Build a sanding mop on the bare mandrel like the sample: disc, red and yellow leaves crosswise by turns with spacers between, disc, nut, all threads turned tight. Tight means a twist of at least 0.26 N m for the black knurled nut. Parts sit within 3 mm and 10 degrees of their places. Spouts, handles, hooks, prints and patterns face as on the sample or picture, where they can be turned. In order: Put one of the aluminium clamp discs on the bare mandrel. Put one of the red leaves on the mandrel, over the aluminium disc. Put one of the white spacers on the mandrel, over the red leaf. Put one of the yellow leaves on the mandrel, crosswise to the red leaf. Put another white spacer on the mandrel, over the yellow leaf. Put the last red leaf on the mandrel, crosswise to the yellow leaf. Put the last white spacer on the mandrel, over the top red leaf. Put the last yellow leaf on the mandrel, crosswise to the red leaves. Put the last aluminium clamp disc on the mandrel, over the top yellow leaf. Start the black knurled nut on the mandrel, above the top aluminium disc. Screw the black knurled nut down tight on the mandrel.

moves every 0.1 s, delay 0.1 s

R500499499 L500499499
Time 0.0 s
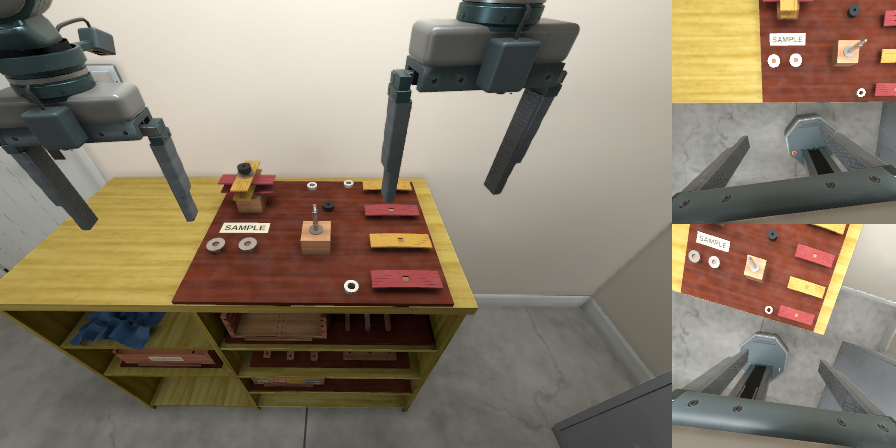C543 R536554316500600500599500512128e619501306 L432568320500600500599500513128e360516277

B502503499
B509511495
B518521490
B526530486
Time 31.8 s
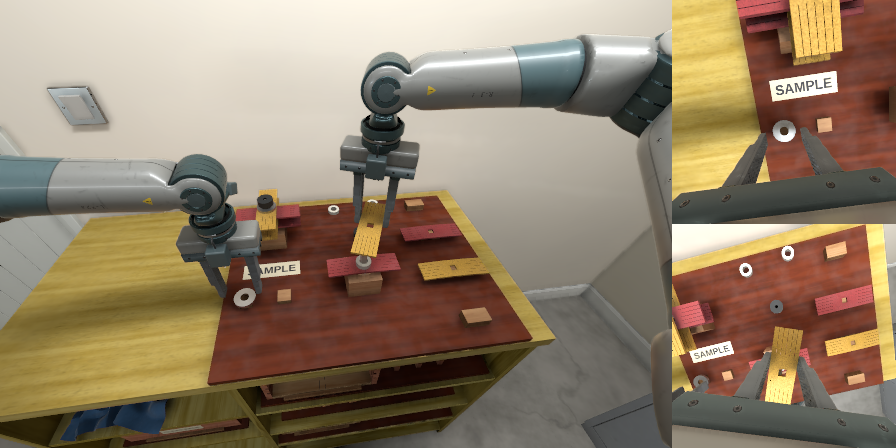C543 R521599351501600500597499477048e602525329 L452627329500600500599500513062e373547302

R492506488500477500500
R495508492500480500500
R497509495500485500500
R499508497500490500500
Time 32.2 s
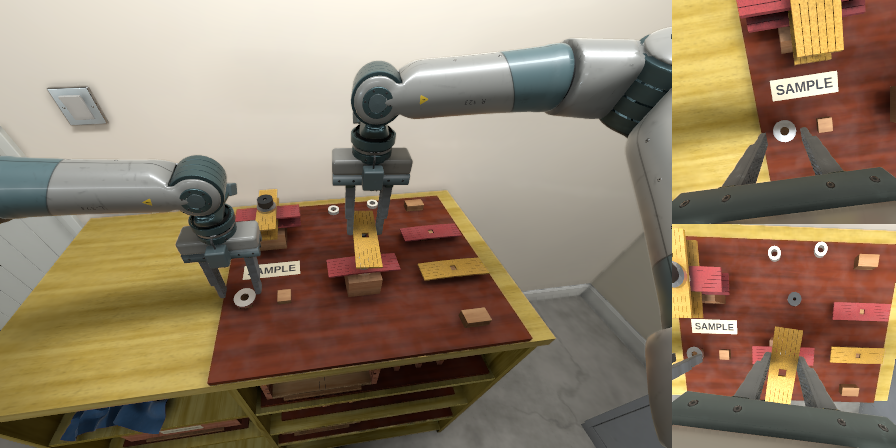C543 R517601347500600500600500504048e600526330 L452627329500600500599500513062e373547302

R499506498
hold
R500501499
hold
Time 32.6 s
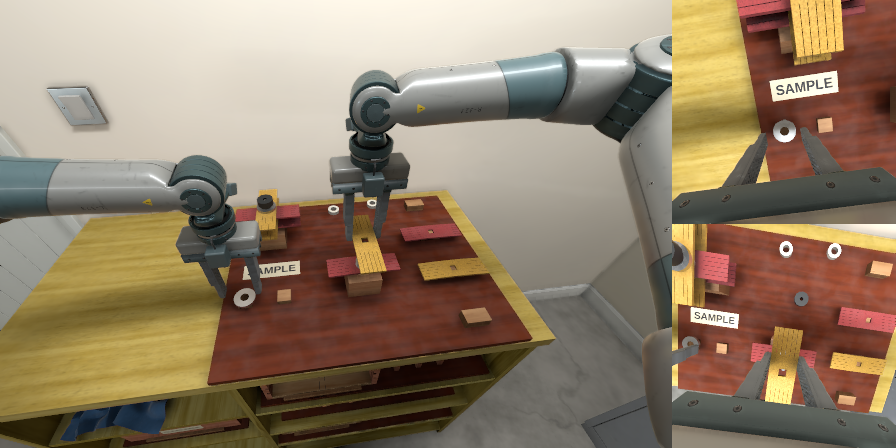C543 R517604346500600500599500512048e600528330 L452627329500600500599500513062e373547302

hold
hold
hold
R502500500 L501499499
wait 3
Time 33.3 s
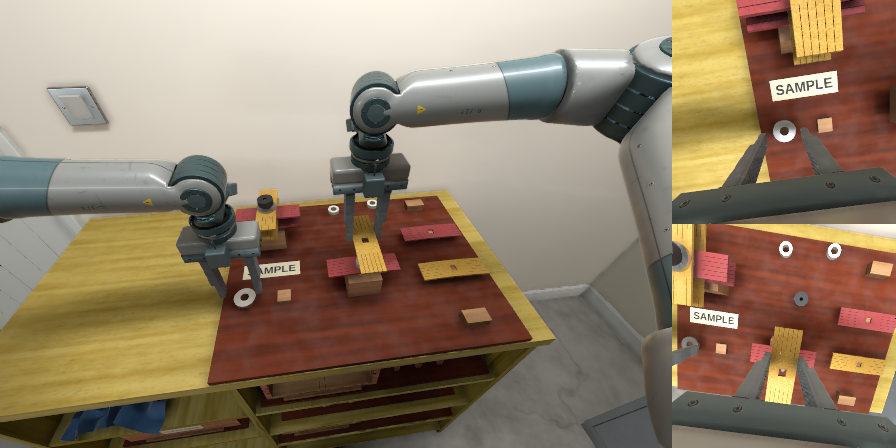C543 R517604347500600500599500512048e600528330 L452627329500600500599500513062e373547302

hold
R500503499
R500507500
R500511500
R500512500
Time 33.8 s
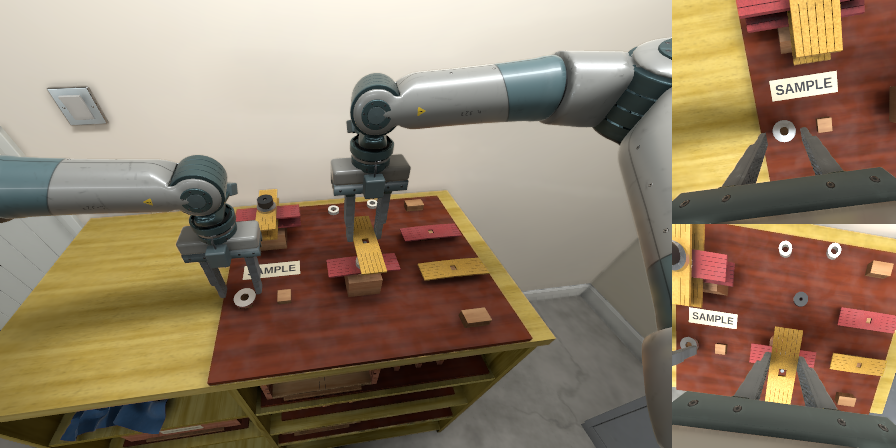C543 R517605347500600500599500512048e600529331 L452627329500600500599500513062e373547302

R500510499
R501507499
R501504499
hold
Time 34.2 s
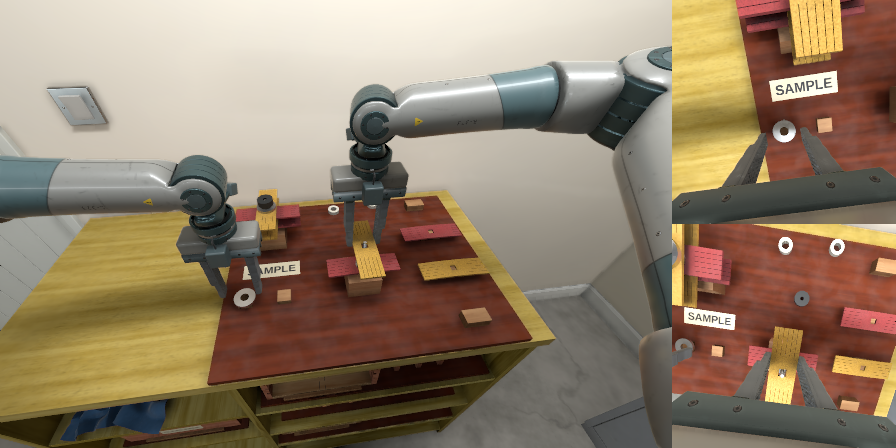C543 R517609347500600500599500512048e600531331 L452627329500600500599500513062e373547302

hold
hold
R500502498
R500505498
R500508498
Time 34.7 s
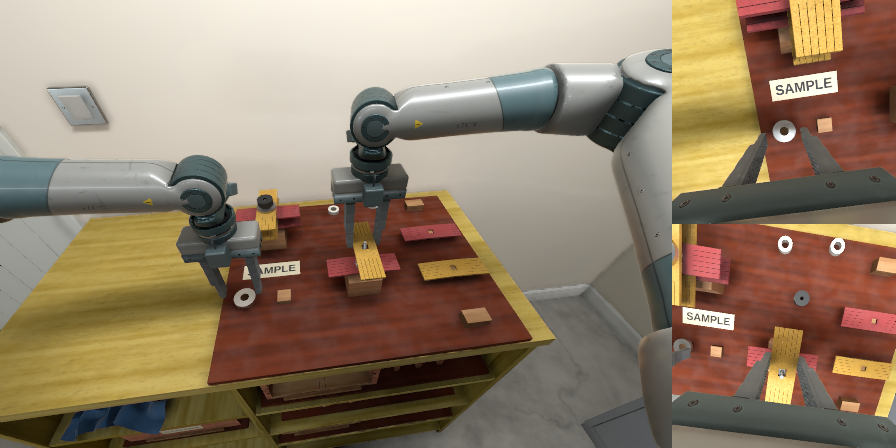C543 R517610347500600500599500512048e600531331 L452627329500600500599500513062e373547302

R500509499
R500510499
R500511499
R500511499
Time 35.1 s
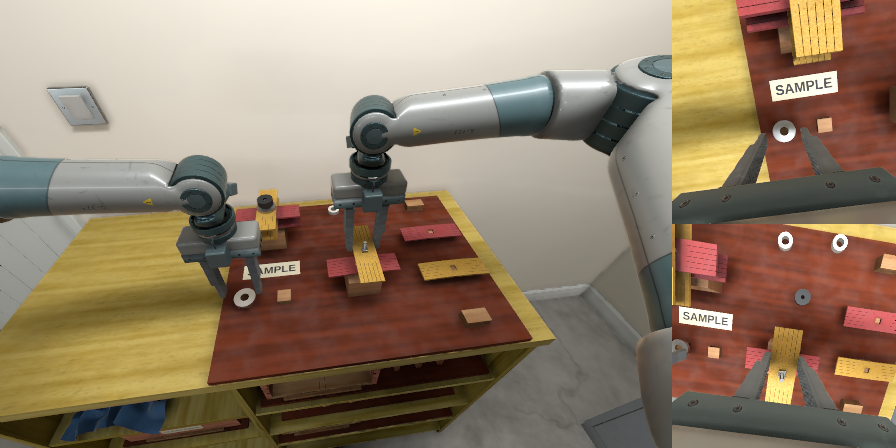C543 R517612347500600500599500512048e600533332 L452627329500600500599500513062e373547302

R500511499
R500511499
R500511499e498505502
R500509499
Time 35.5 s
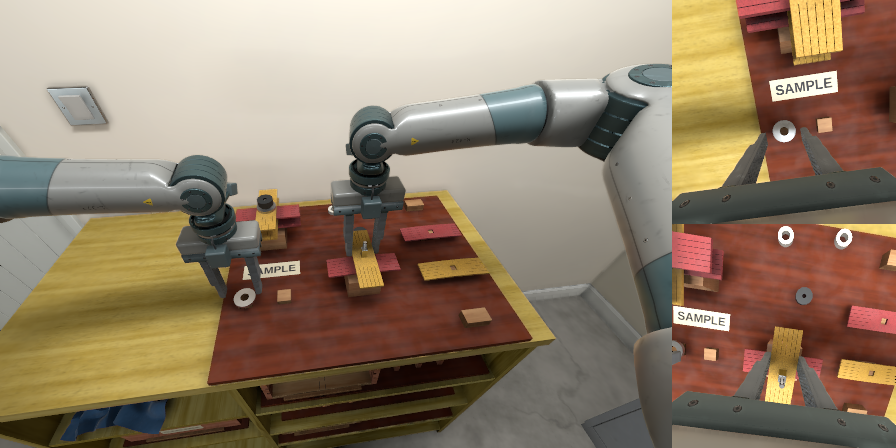C543 R517617347500600500599500512048e600536332 L452627329500600500599500513062e373547302

R501507499
R500504499
hold
hold
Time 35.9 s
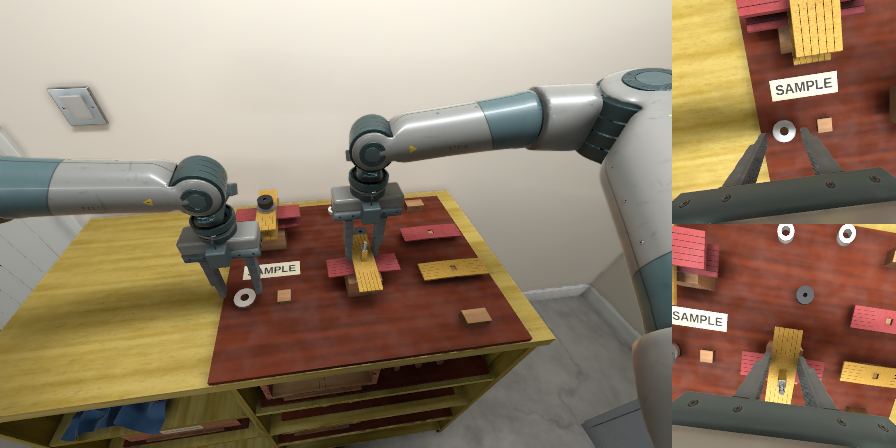C543 R517620347500600500599500512048e600537333 L452627329500600500599500513062e373547302

hold
hold
R501499499500500500513
hold
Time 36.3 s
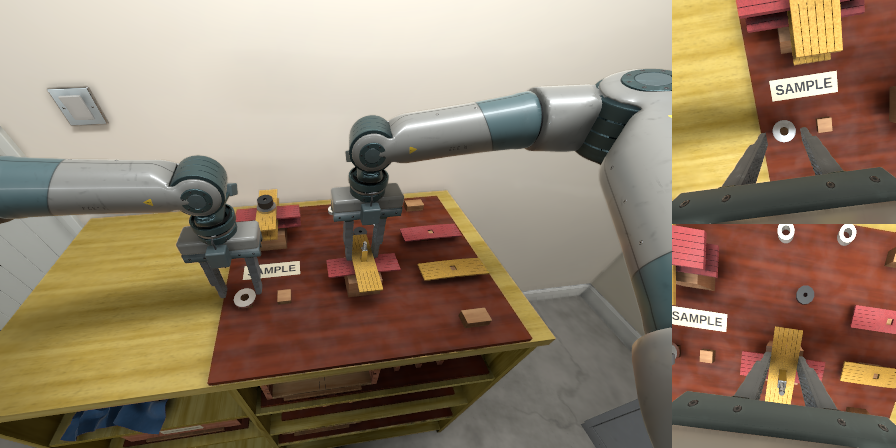C543 R517620347500600500599500512048e599537333 L452627329500600500599500513062e373547302

hold
hold
R500498498
R500495498
R500489502
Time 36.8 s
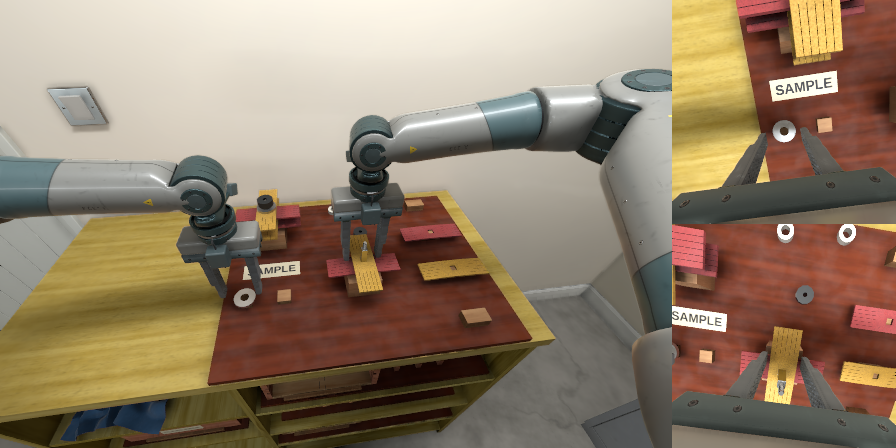C543 R517620347500600500599500512061e600537333 L452627329500600500599500513062e373547302

R502483507
R504481518
R507483530
R510489544
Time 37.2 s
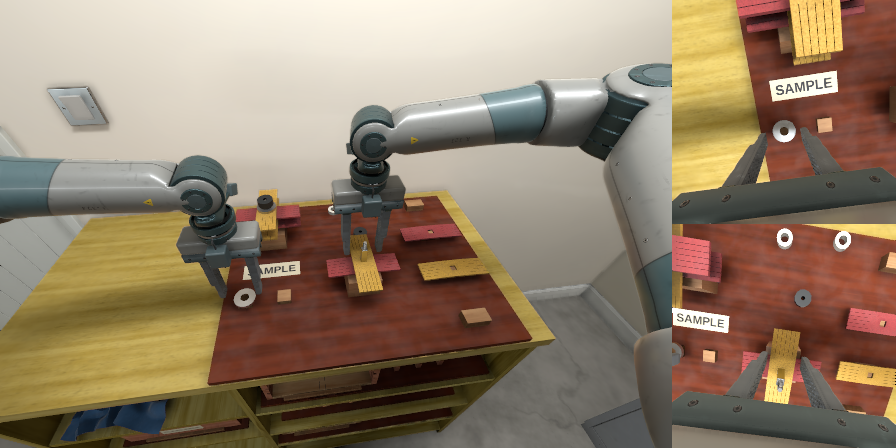C543 R518616349500600500599500512061e600535332 L452627329500600500599500513062e373547302

R511497554e495505503
R513504560e491508505
R513509562
R514512563
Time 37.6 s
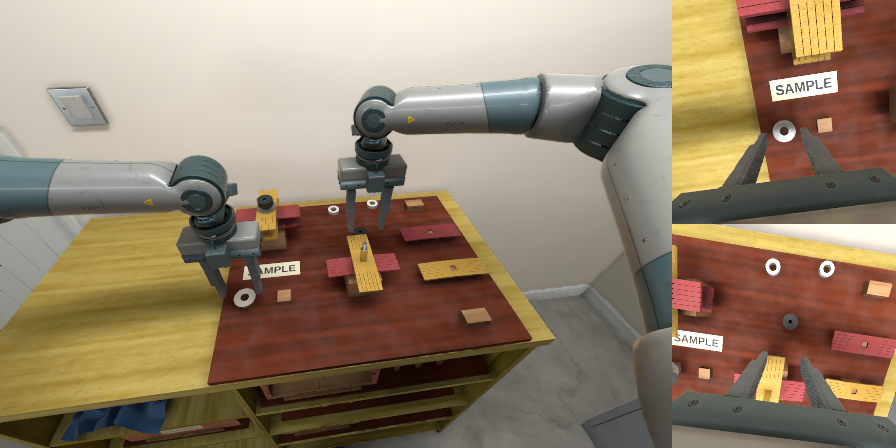C543 R520613363500600500599500512061e599536333 L452627329500600500599500513062e373547302

R514514563
R514515563
R514516562
R514518561
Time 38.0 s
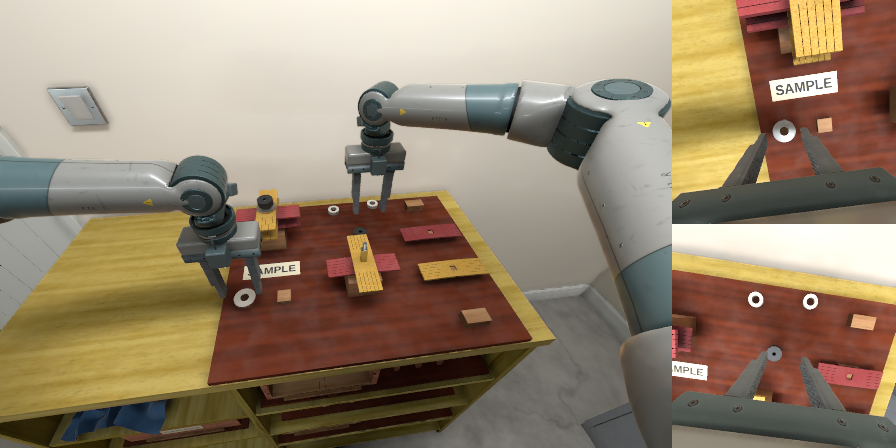C543 R525618386500600499599500512061e593541336 L452627329500600500599500513062e373547302

R513520559
R511521553
R509521544
R507518532
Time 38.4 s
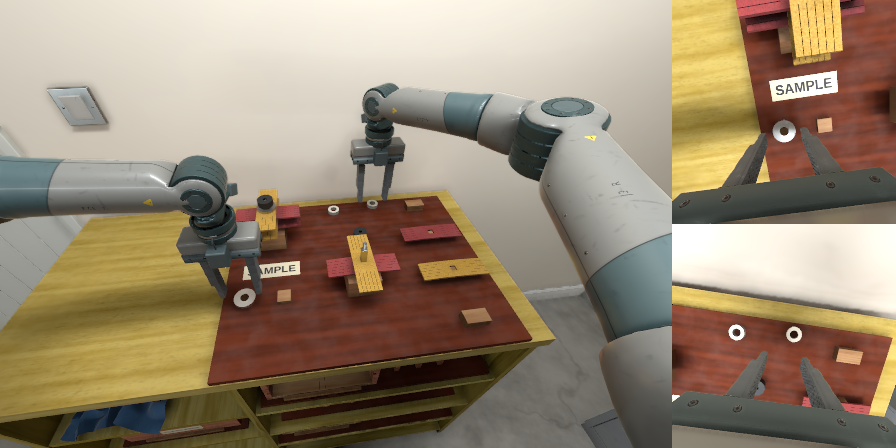C543 R529623404500600499599500512061e582548339 L452627329500600500599500513062e373547302

R505513520 L501499499
R503508510
hold
hold
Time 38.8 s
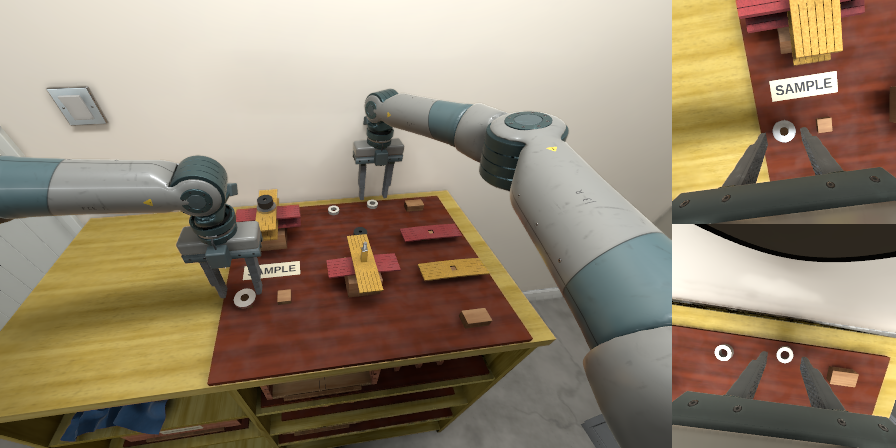C543 R532630414500600499599500512061e574553341 L453627329500600500599500513062e374547302

hold
hold
hold
R500504498500500500487
R501509497
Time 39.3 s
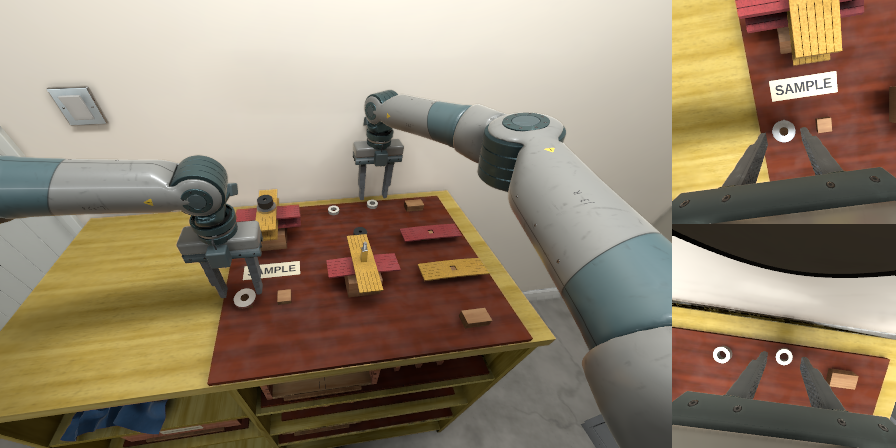C543 R532630415500600500599500512061e574553341 L453627329500600500599500513062e374547302

R501516497
R501518497
R501516498
R500511499
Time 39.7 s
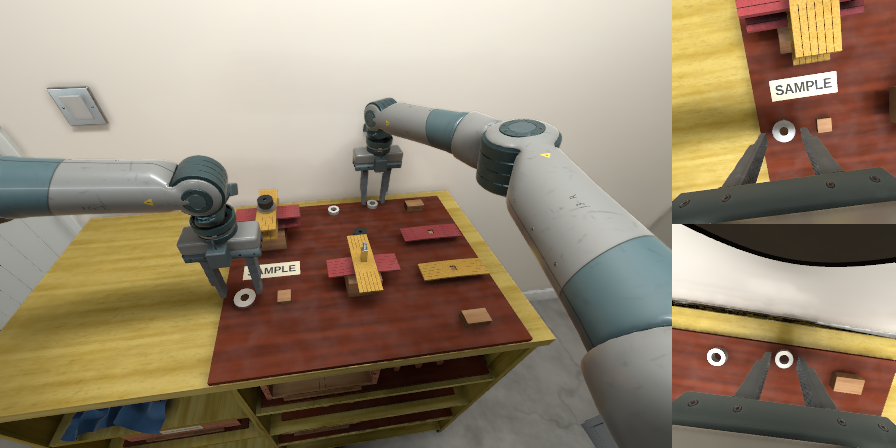C543 R532635415500600500599500512048e574555341 L453627329500600500599500513062e374547302

R500506499
hold
hold
hold
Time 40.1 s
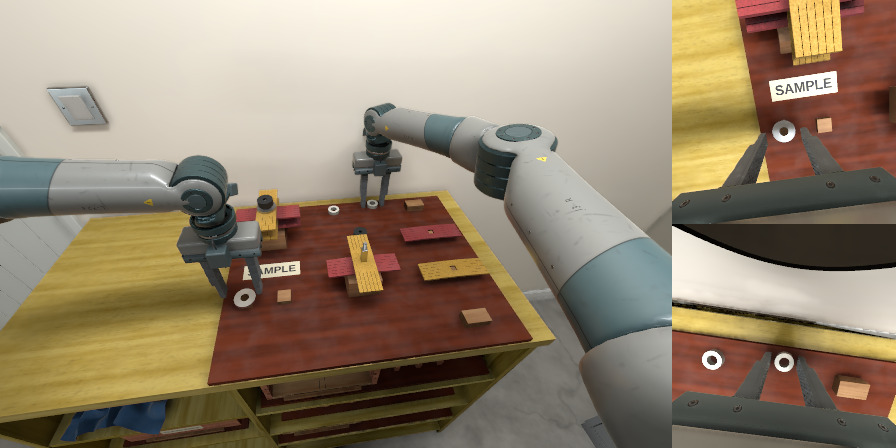C543 R532638415500600500599500512048e574557341 L453627329500600500599500513062e374547302

hold
hold
hold
R501499497
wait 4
